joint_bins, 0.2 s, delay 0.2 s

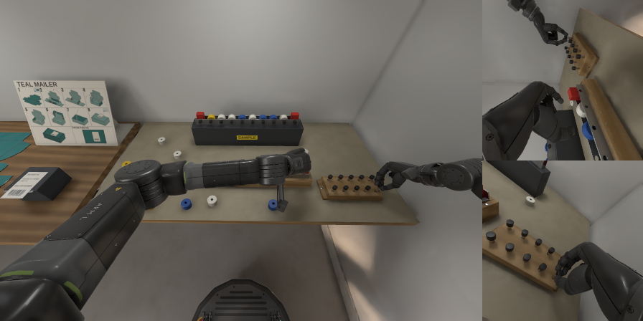R joints 57 88 -72 96 82 -36 13, 445 -508 74, 0 5 -100, 100 -1 0, 6, tips 16 35 124, 24 56 126, 6 55 125, -10 40 63, -21 39 57. L joints 70 5 -85 93 22 -53 5, 494 -184 124, 69 -2 -73, -10 99 -12, 35, tips 15 -12 124, 15 -81 125, 7 -43 74, -10 -40 63, -22 -39 57. Torso joints 295. Base. Head 0 45. Camera 92 -5 586, 68 0 -73, 0 -100 0

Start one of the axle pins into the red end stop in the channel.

133 132 134 136 127 119 130 0 128 128 128 128 128 129 128 128 128 128 128 126 127 128 127 120 158 142 146 158 132 136 93 128 128 128 128 128 128 128 128 128 128 128 129 128 128 130 128 128 128 128 128 128
